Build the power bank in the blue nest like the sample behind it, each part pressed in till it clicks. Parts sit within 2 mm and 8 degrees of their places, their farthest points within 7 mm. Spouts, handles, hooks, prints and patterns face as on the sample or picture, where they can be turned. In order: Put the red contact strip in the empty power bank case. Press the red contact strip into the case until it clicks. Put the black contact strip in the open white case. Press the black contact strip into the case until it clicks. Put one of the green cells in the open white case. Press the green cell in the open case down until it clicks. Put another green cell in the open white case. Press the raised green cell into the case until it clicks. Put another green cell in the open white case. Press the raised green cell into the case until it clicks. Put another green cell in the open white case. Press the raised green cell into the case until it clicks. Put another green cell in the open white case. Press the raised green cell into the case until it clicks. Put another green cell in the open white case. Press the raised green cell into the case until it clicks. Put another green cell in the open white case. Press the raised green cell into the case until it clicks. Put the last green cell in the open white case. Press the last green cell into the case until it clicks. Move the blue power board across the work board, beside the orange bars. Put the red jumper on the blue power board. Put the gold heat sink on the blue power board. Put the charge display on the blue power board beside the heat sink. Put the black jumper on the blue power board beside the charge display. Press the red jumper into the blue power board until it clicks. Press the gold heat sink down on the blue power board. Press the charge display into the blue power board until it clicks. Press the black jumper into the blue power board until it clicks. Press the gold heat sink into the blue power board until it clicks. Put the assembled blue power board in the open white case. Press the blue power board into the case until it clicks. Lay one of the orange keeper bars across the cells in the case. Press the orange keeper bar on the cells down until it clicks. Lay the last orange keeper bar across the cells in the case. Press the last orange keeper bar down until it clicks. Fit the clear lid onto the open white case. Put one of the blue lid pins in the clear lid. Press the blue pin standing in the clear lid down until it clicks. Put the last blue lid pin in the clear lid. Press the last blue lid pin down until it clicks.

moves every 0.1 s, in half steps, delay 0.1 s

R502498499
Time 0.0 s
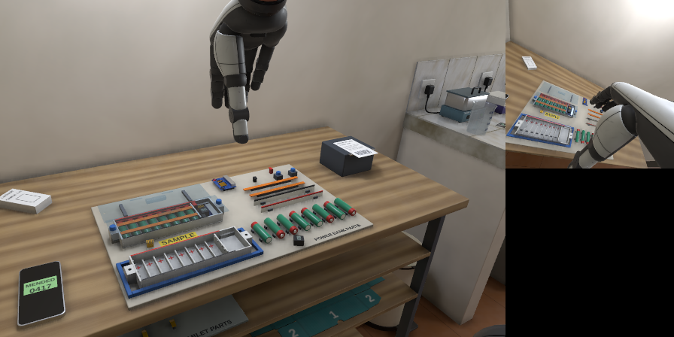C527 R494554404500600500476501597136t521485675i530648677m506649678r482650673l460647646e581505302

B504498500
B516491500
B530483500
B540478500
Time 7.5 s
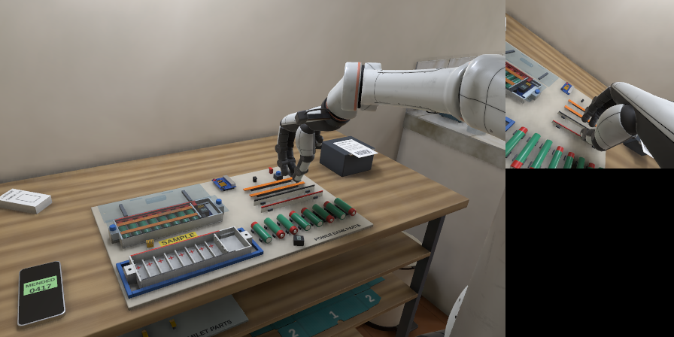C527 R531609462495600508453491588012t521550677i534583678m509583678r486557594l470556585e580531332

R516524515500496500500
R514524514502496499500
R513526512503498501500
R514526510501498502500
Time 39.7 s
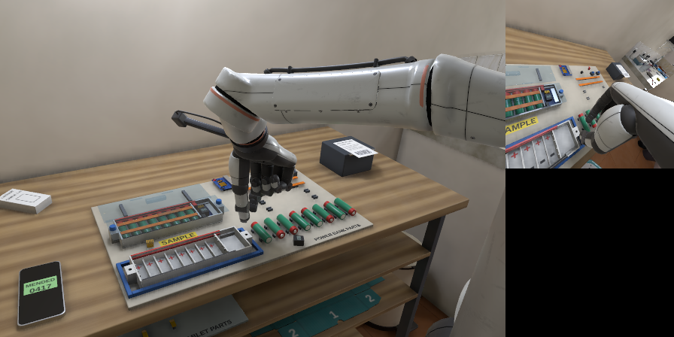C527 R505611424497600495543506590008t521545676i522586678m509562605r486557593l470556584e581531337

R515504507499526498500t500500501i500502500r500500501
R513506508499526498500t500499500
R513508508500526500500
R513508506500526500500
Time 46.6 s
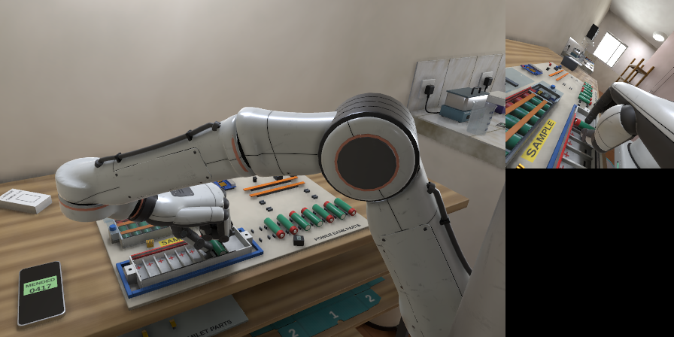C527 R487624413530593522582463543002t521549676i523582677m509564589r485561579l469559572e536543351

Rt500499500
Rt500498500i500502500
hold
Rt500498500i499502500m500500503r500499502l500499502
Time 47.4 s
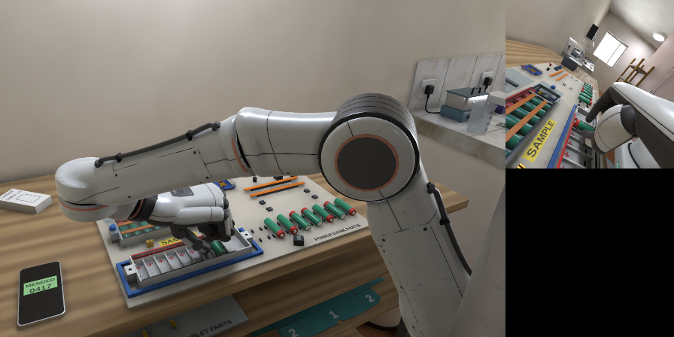C527 R487624414530593522582463543010t521545676i522589678m509562595r486557586l469556579e536543351

Rt501499500m499501505r500501505l501500502
Rm499500503r500500503l501500502
R504498501498496501500t501498500m500500503l500500502
R509488501493478509500m500500502r500500501l500500502
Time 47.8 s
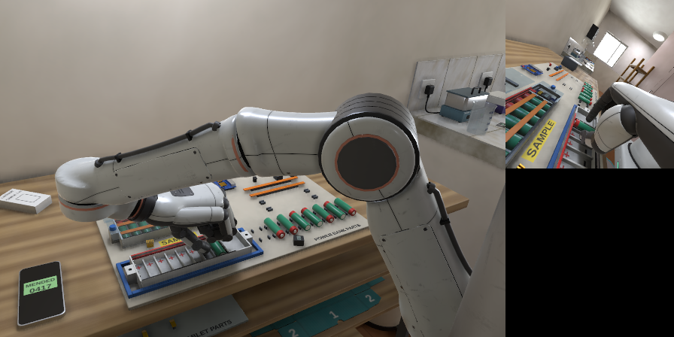C527 R487624414530593522582463543010t521544676i522590678m509562602r486557592l470556582e536543351

R513480500490456519500m500500502
R515474499489446523500r500500501l501499501
R513480500485438523500t500501500l501499501
R511488502482432519500m500500501
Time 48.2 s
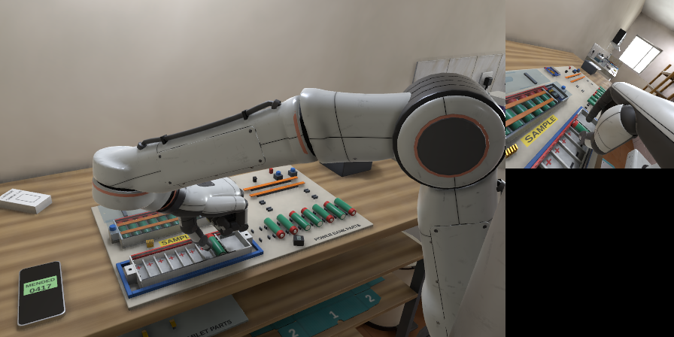C527 R488621414508598520562480576012t522543677i522590678m509562604r486557593l470555584e561533344

R512494504482428515500
R509494507481422513500m499500501
R507496508483424511500
R505496507488430507500i501500500
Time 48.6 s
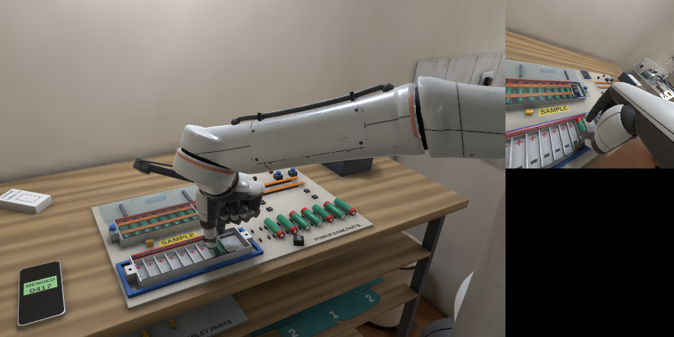C527 R489621415492600504513497599011t522544677i522590678m508562605r486557593l470555584e585531335

R504496505491434503500
R501496504494442502500
R501498504497450503500
R501500502499452503500
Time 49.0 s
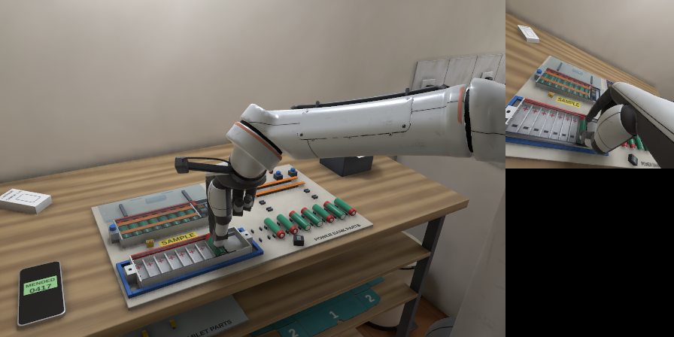C527 R488620415492600495472503596011t522544677i523589678m508562606r486557593l470555584e590532331

R501500504499458503500
R501502504499478503500
R503508501m499500500
R502514499
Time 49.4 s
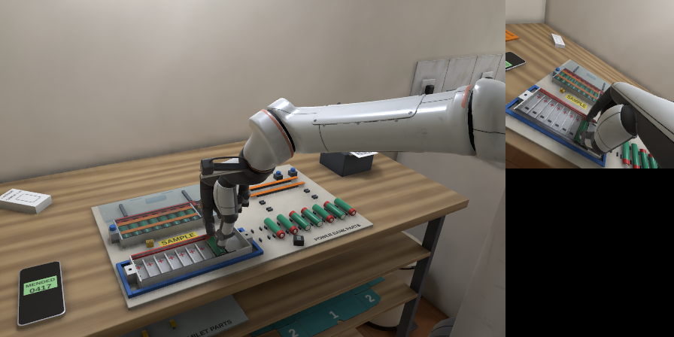C527 R488621415493599492450504587011t522544677i523589678m508562606r486557593l470555584e590532328

R502518499
R502522499t499500500m499500500
R502524499500500500500
R503530497m499500500
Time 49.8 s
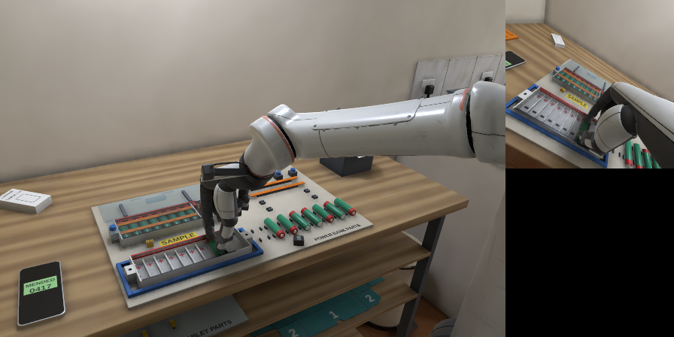C527 R488623415491599493450502587011t522543677i523588678m507562606r486557593l470555584e590532329

R503534497
Ri499503500
Rm499500500
Ri498504501
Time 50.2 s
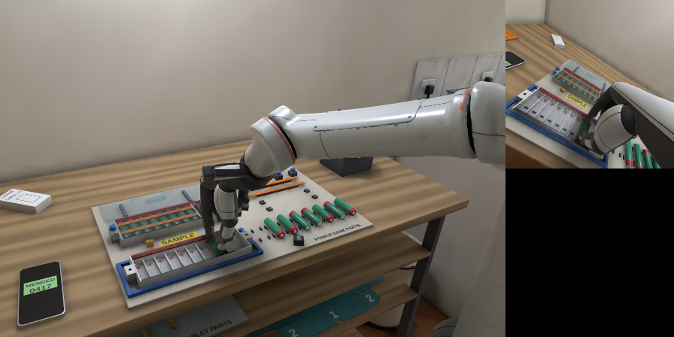C527 R488623415491599493450502587011t522543676i523588677m507562606r486557593l470555584e590532329

R503534497t500505499i501498500m500499499
R503528497t501513497i502490498m501499495r500500496l500501497
R505510496t502520494i503483495l501501496
R508492499499504498500t502523493i503481493m501500495r500500496
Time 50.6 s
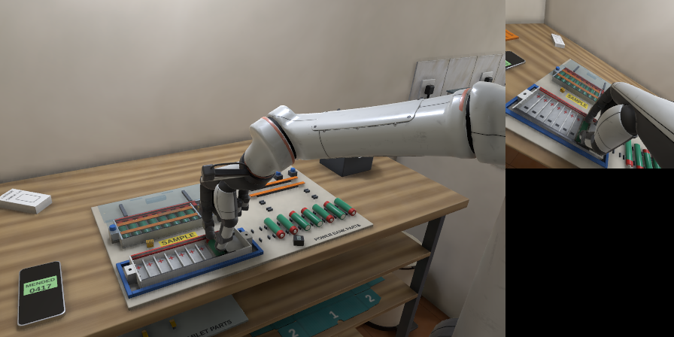C527 R488624415492599492450503587000t523552674i525578675m507562602r486557590l470556581e590532329

R511478507502514499500t501517495i501487495m501500496r500500496l501501496
R520474510499528498500m501500496r500500496
R533484516499544496500t498488504i496513504m500500506r500500506l500499505
R542490523501556496500i497512504m500500508r500500507
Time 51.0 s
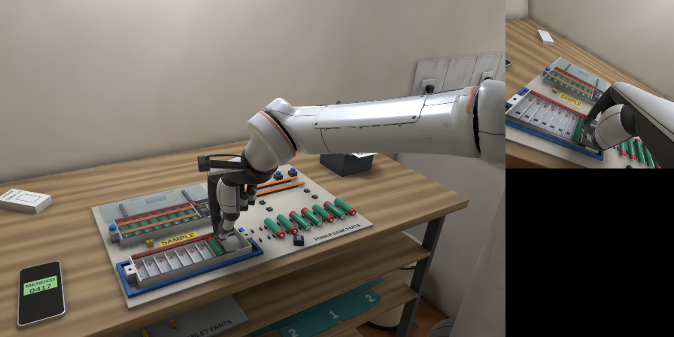C527 R492620416492599493465504593000t522559673i525575674m509562598r486557587l470557578e591532328

R546494526502562495500t499489503r499501505
R546496526500566494500r499500501
R547498525497568492500
R548498527497566492500
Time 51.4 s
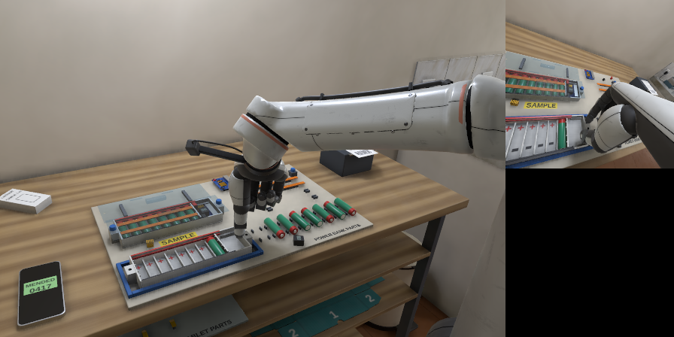C527 R501619422491600496512505599006t521547676i522587678m509562606r486557594l470555584e590532330

R548500527497566492500
R547502525497568492500
R547504525495568493500
R546508526494564494500
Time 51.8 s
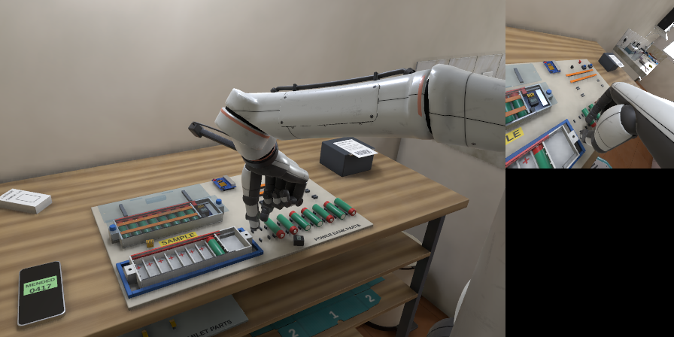C527 R512619428493600498559505580006t521547676i522587678m509562606r486557594l470555584e582531336

R540510524496554495500
R534510517497544497500
R520512510497528497500
R510512505499514496500
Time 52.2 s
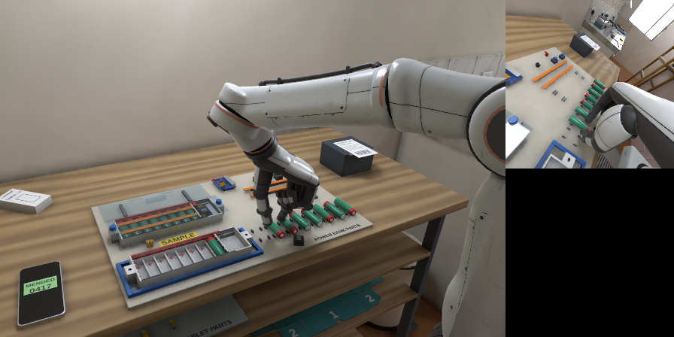C527 R520621432494600497585506553006t521547676i522587678m509562606r486557594l470555584e573531343

R505508502499506498500
hold
hold
R499502504
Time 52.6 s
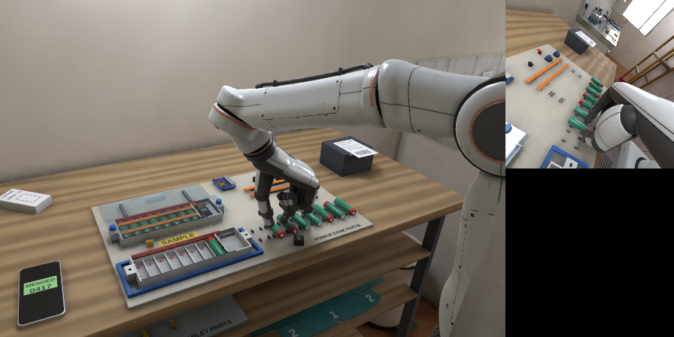C527 R520622433495600497587506549006t521547676i522587678m509562606r486557594l470555584e571531345

R497506510
R496508512
R495508510
R498516505
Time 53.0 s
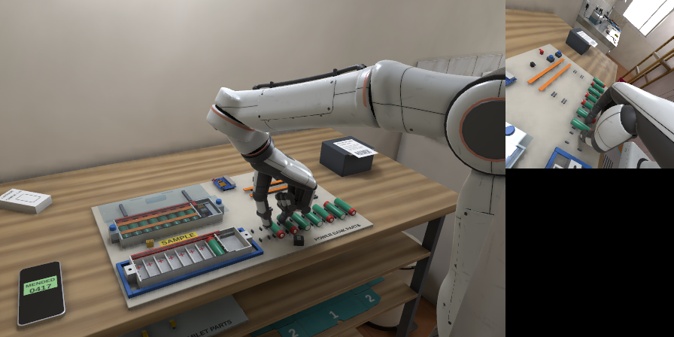C527 R519624435495600497587506549006t521547676i522587678m509562606r486557594l470555584e569532347

R501524502
R502520499
R502510499
Ri499502501
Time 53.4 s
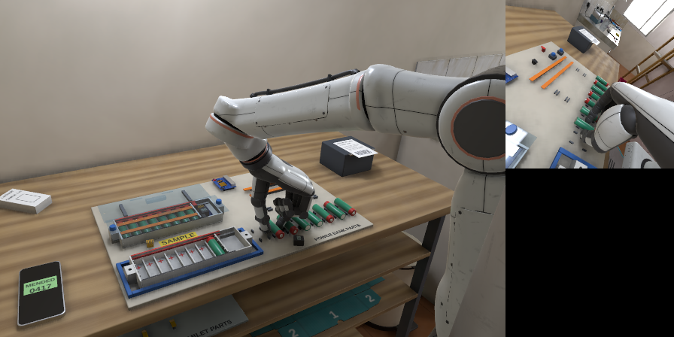C527 R519627435495600497587505549005t521547676i523585677m509562606r486557594l470555584e568532348

Ri499503501
R504504499t500503500
Rt500505500
hold
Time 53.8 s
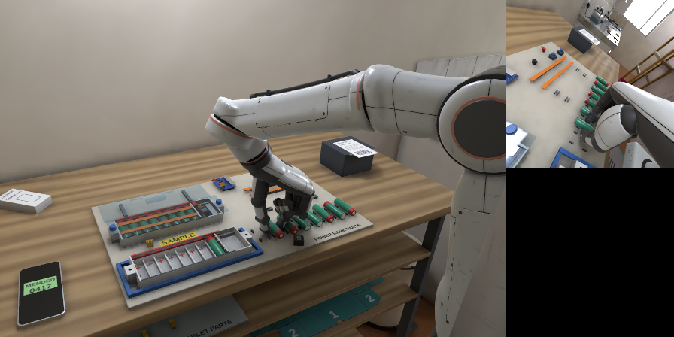C527 R519628435495600497587505549004t521548676i522584678m509562606r486557594l470555584e568532348

Rt501500500i499502500
Rt500503499i500498500m500500498r500500499l500500499
Rt501507498i501494499m500499495r500500496l501501497
Rt501509497i501492498l501501496
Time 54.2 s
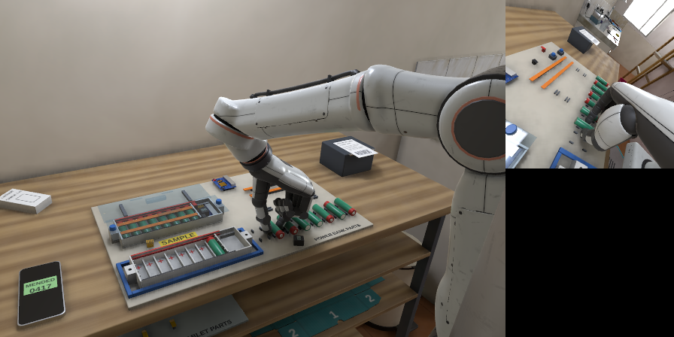C527 R519628435495600497587505549002t521549677i522584678m509562605r486557593l470555584e568532348

R502504499t501509497m500500495r500500496l501501496
Rm500500495r500500496l501501497
Ri501494498r500501496l501501497
Rm500500496r500501496l500501497
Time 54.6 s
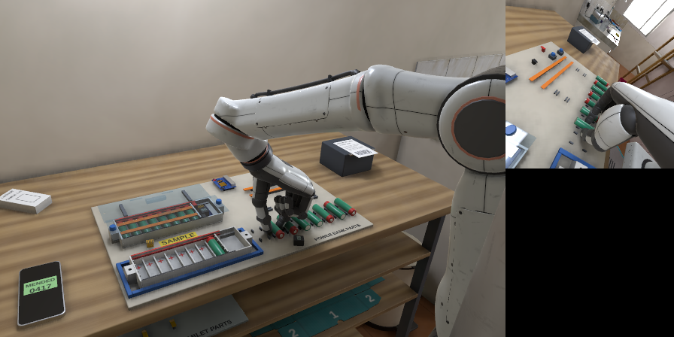C527 R519628435495600497587505549001t521550676i523583677m509562598r486557587l470557578e568532348

Rm500500496r500501496l500501497
R502498499
R502490499m500500496r500501496l500501497
R502482499
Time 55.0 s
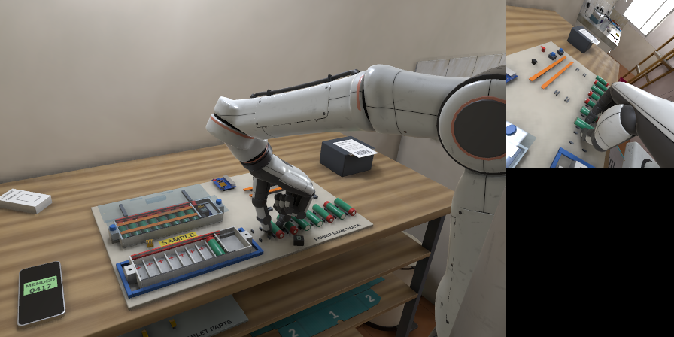C527 R519627435495600497587505549001t521550676i523583677m509562594r486558583l469558575e568532348

R502476499i501493498m500501496r500502497l500501498
R502474499
R499474498500498500500
R489480493501486497500m500501499r499502499
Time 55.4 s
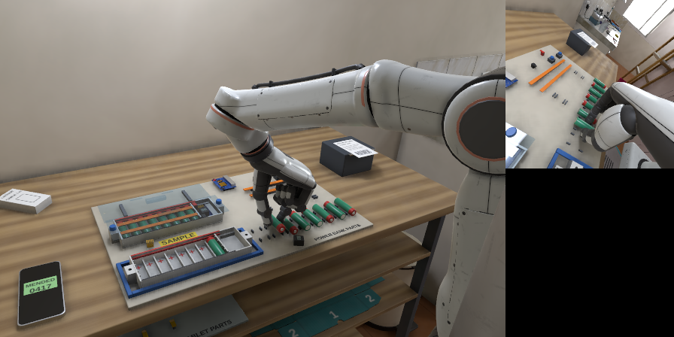C527 R519622435495600497587506550002t521550676i523583677m509563590r486560580l469560573e569532347

R477488485502468495500
R466494476502452495500
R458494471504438494500
R452492468506430494500
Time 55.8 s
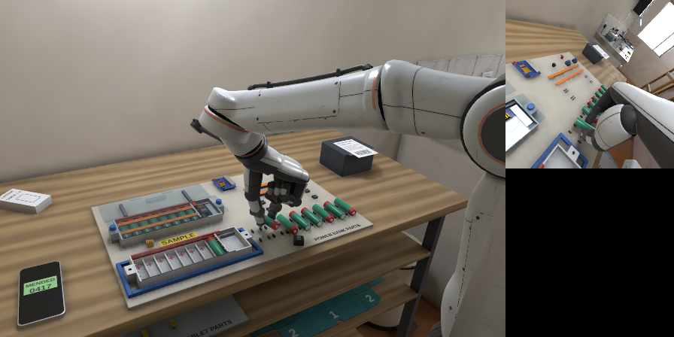C527 R513620432500600498570502571002t521550676i523583677m509564589r485561579l469560572e572531344

R451492465508428493500
R451494465509428495500
R451494465509426497500
R451494465508426499500
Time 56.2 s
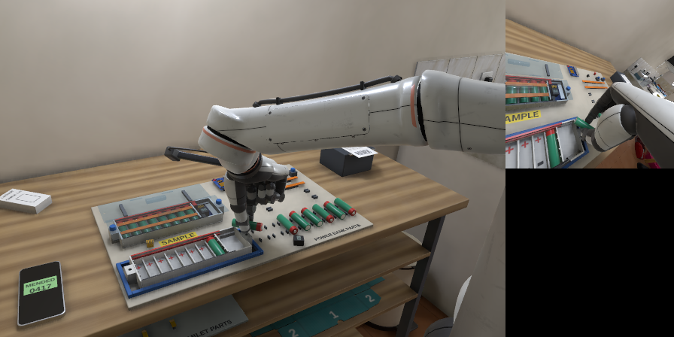C527 R501619424506600506515493599002t521550676i523583677m509564589r485561579l469560572e583531335

R451494465509424501500
R454494466510426503500
R454494466510428505500
R459494468508432505500
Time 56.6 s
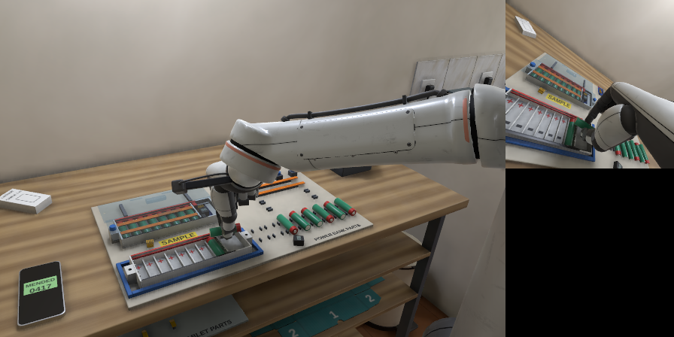C527 R491618418502599515466487593002t521550676i523583677m509564589r485561579l469560572e592532331

R464496471506438506500
R468496477505448507500
R477496483503460508500
R483496487503470508500
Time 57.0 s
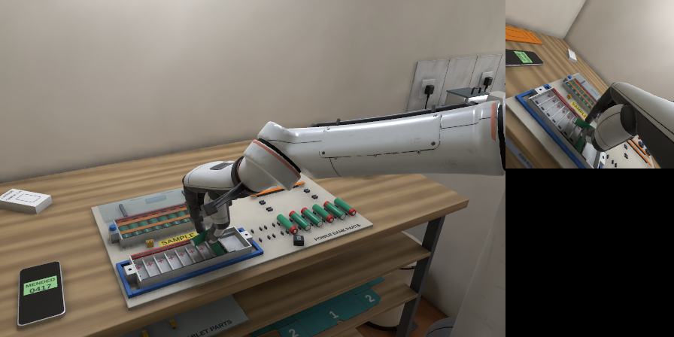C527 R483618412493598519430482569002t521550676i523583677m509564589r485561579l469560572e597534326

R486498490502474506500
R486498490501474504500
R484498491502474506500
R484496491502474506500
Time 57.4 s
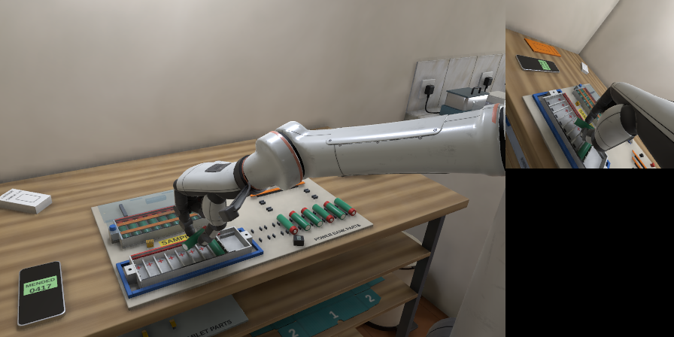C527 R479618410487597519418479553002t521550676i523583677m509564589r485561579l469560572e597534325

R486498490499476504500
R486498490499476504500
R486498490501476504500
R486496490502474506500
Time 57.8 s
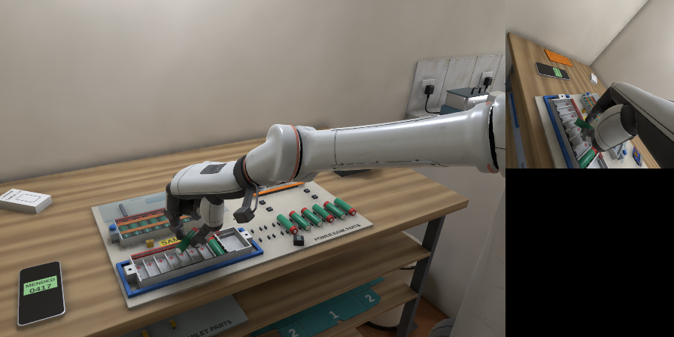C527 R474618407481597517409476534002t521550676i523583677m509564589r485561579l469560572e594533325

R483498489500474506500
R481498488500468506500
R476498487500462506500
R474496486500458506500
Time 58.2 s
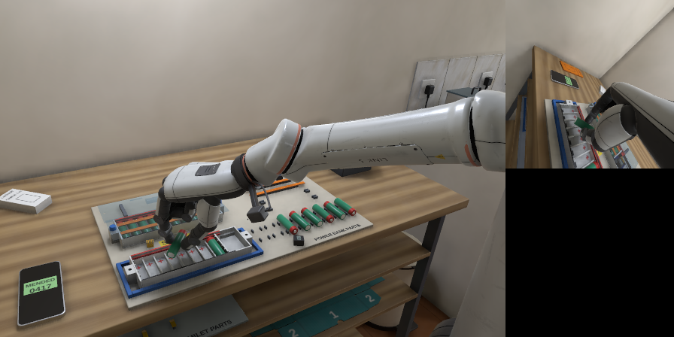C527 R470617404474596514405472514002t521550676i523583677m509564589r485561579l469560572e590532327

R470500483501452508500
R463502479500438511500
R460502478497436510500
R463504481496442508500
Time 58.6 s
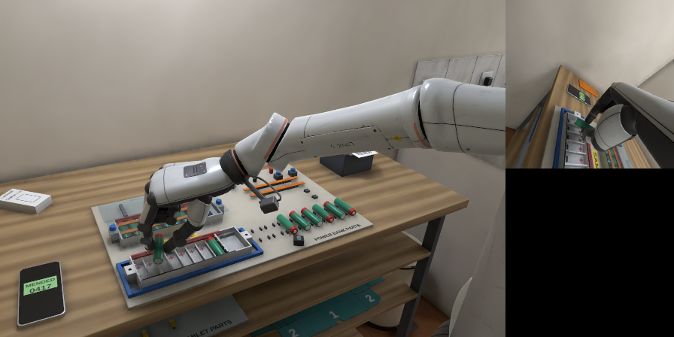C527 R461617399464593501411466470002t521550676i523583677m509564589r485561579l469560572e576531341

R474508486496456508500
R485510493496472506500
R494508496496486501500
R499502498
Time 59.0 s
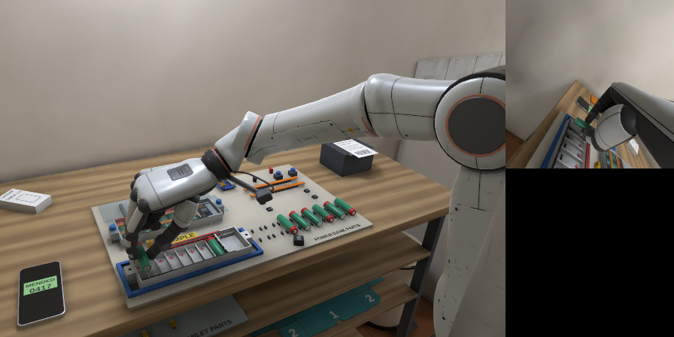C527 R456619396462592491422463450002t521550676i523583677m509564589r485561579l469560572e567532351

R502498499498500501500
R502498499
hold
R502502499
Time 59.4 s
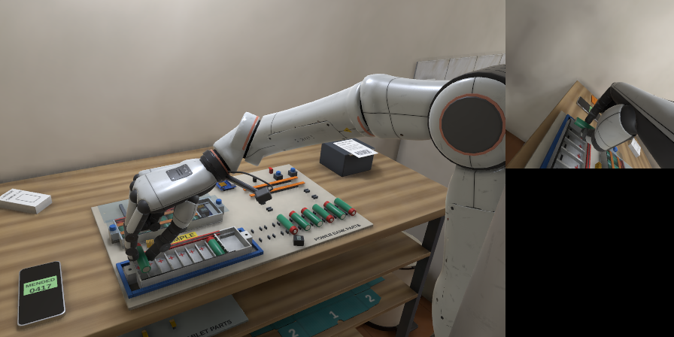C527 R456619396462592491422463450002t521550676i523583677m509564589r485561579l469560572e567532351

R502508499
R502512499
R502510499
R504508499
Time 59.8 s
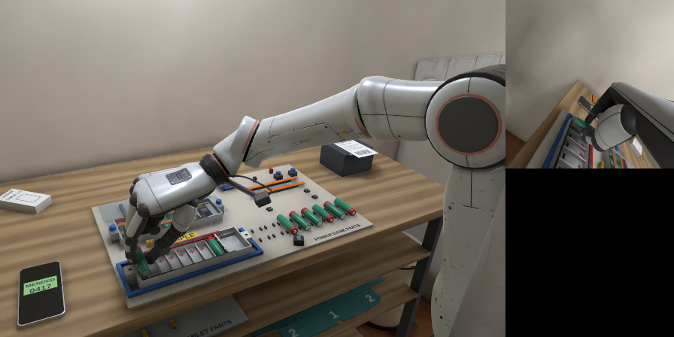C527 R456622396462592490422462451002t521550676i523583677m509564589r485561579l469560572e566533352

R505506496
R503506497497498499500
R502504499492498496500
R501504504492500495500
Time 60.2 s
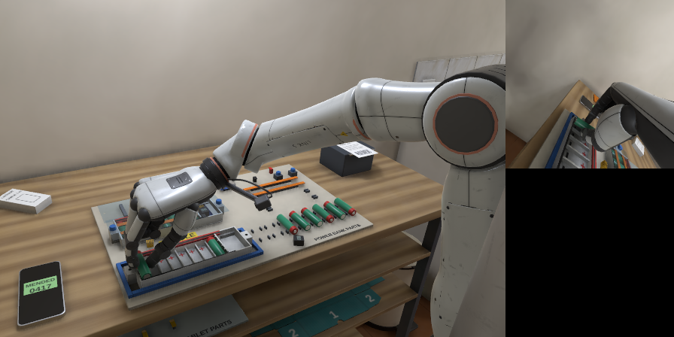C527 R456623396463592488421462451002t521550676i523583677m509564589r485561579l469560572e565533353

R501502502
R500500500t500504499i500496499
R502500499t500501500i499500500
Rt500499500i500501500
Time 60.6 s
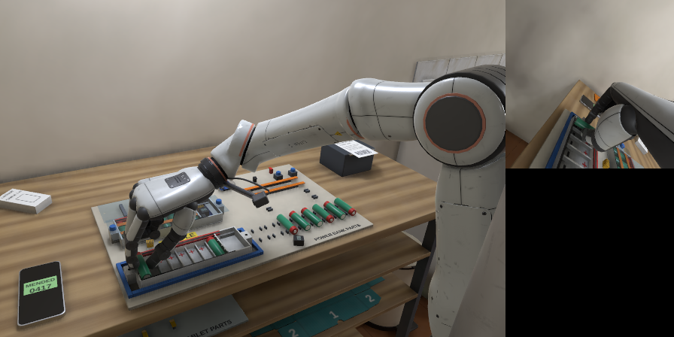C527 R456624396465592486421462452003t521549676i522584678m509564589r485561579l469560572e564533355

Rt500498500i500502500
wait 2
Ri500501500
hold
Ri500501500
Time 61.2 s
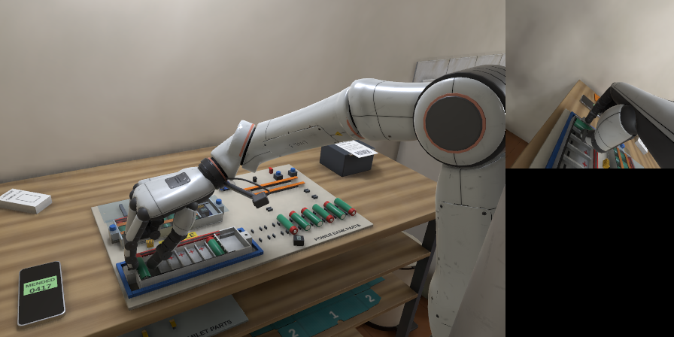C527 R456624396465592486421462452006t521548676i523586678m509564589r485561579l469560572e564533355

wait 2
R499492498499520492500r501500500l499500500
R496486495498538482500
R495480493498544477500t500499500m500499502r500499502l500499502
R496480495500546477500t500498500m500500503l502497506
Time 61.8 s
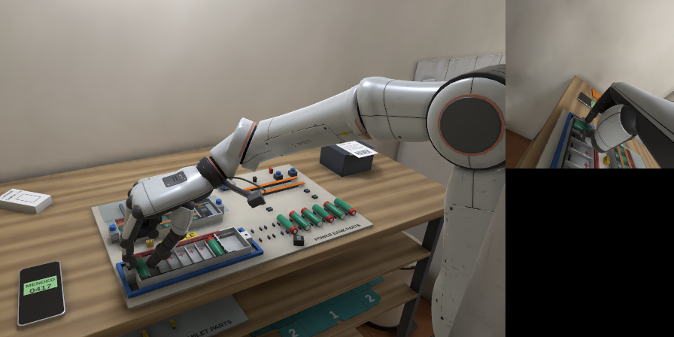C527 R456623395472595490410470467006t521548676i523587678m509564589r486561579l467560572e569532348

R497482497499544479500i499501500m500498510r499497508l501498504
R497488499498542484500m500499506r500498505l502497505
R498494501498540488500t500499500m500499509r500496506l502498505
R497494499496540489500m500500507r500497505
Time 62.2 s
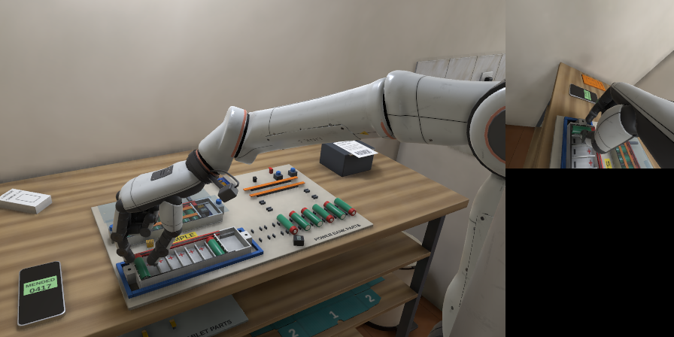C527 R455621395485599495401485499008t521546676i522588678m509562597r486558587l469556579e575531341

R497496499496540489500m499500507
R498494501496540489500r500500503l500500502
R501496502495540491500r500501502l500500502
R501498502495540493500r500501502
